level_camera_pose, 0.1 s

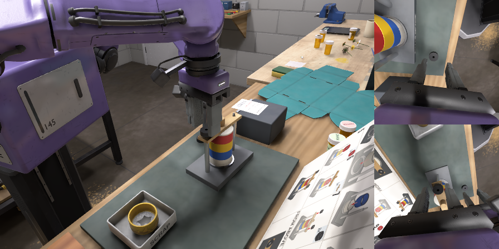R 21 289 452, 2 100 0, -65 1 76, 41. L 11 381 614, -1 100 0, -72 -1 69, 46. Base. Camera 457, -3 54 84, 100 6 0
R505572363502600500435501576041 L503595403499600500428499569046 B500500500

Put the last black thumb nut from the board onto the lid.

R504570363504600500435502576041 L503596401500600500428500569046
